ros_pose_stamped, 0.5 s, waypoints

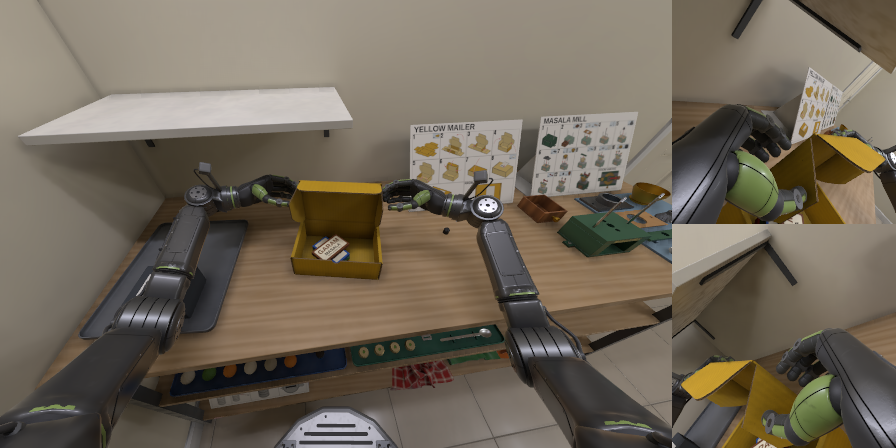R 584 -140 184, -15 97 -20, 98 17 9, 42, tips 15 18 124, 22 75 125, 4 76 125, -12 75 122, -27 78 109. L 601 123 182, -30 -94 -19, -94 32 -10, 43, tips 15 -18 124, 21 -75 125, 4 -75 125, -12 -76 122, -28 -78 110. Base. Head 0 43. Camera 107 0 542, 73 0 -68, 0 -100 0
right_pose: {position: {x: 0.5843, y: -0.1401, z: 0.1839}, orientation: {x: -0.475, y: -0.612, z: -0.433, w: 0.462}}
right_gripper: {position: 0.0423}
right_thumb: {thumb_x: 0.0152, thumb_y: 0.0181, thumb_z: 0.1242}
right_index: {index_x: 0.0216, index_y: 0.0752, index_z: 0.1252}
right_middle: {middle_x: 0.0040, middle_y: 0.0756, middle_z: 0.1251}
right_ring: {ring_x: -0.0123, ring_y: 0.0754, ring_z: 0.1218}
right_little: {little_x: -0.0274, little_y: 0.0779, little_z: 0.1093}
left_pose: {position: {x: 0.6011, y: 0.1227, z: 0.1823}, orientation: {x: 0.423, y: -0.644, z: 0.402, w: 0.494}}
left_gripper: {position: 0.0426}
left_thumb: {thumb_x: 0.0152, thumb_y: -0.0179, thumb_z: 0.1244}
left_index: {index_x: 0.0209, index_y: -0.0755, index_z: 0.1253}
left_middle: {middle_x: 0.0040, middle_y: -0.0755, middle_z: 0.1252}
left_ring: {ring_x: -0.0123, ring_y: -0.0759, ring_z: 0.1217}
left_little: {little_x: -0.0276, little_y: -0.0780, little_z: 0.1096}
base: {forward: 0.0000, left: 0.0000, turn_left: 0.000}
head: {pan: 0.001, tilt: 0.751}

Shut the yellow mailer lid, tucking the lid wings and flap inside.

right_pose: {position: {x: 0.5675, y: -0.1066, z: 0.1785}, orientation: {x: -0.422, y: -0.671, z: -0.422, w: 0.440}}
right_gripper: {position: 0.0420}
right_thumb: {thumb_x: 0.0149, thumb_y: 0.0186, thumb_z: 0.1239}
right_middle: {middle_x: 0.0040, middle_y: 0.0758, middle_z: 0.1251}
right_ring: {ring_x: -0.0123, ring_y: 0.0755, ring_z: 0.1218}
right_little: {little_x: -0.0282, little_y: 0.0778, little_z: 0.1092}
left_pose: {position: {x: 0.5812, y: 0.0911, z: 0.1776}, orientation: {x: 0.368, y: -0.698, z: 0.393, w: 0.472}}
left_gripper: {position: 0.0418}
left_index: {index_x: 0.0209, index_y: -0.0756, index_z: 0.1252}
left_middle: {middle_x: 0.0040, middle_y: -0.0758, middle_z: 0.1252}
left_ring: {ring_x: -0.0123, ring_y: -0.0757, ring_z: 0.1216}
left_little: {little_x: -0.0275, little_y: -0.0779, little_z: 0.1096}
base: {forward: -0.0001, left: -0.0001, turn_left: 0.000}
